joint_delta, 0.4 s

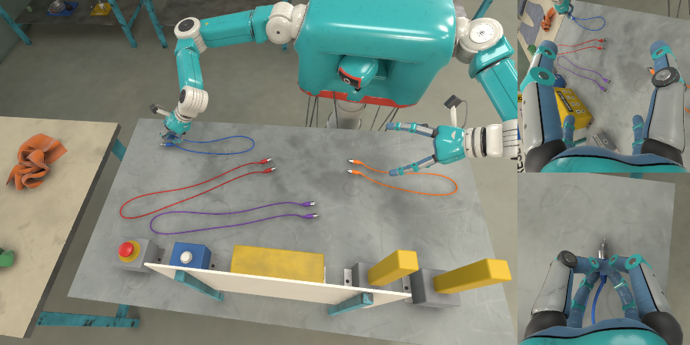R joints 8 81 -9 114 -137 97 55, 382 -609 61, 17 -60 -78, -83 35 -44, 8, tips 0 -7 116, 2 0 113, 0 14 120, -15 0 120. L joints 64 43 -22 99 -68 87 -126, 438 94 275, -14 -79 -59, -98 20 -3, 126, tips 0 73 123, 73 0 123, 0 -73 123, -73 0 123. Torso joints 405. Base. Camera 875 -99 860, -45 -18 -87, -25 97 -7

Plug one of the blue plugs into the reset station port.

R628467430500496448348492t500512491i484500488m500470475r532500475 B500500500
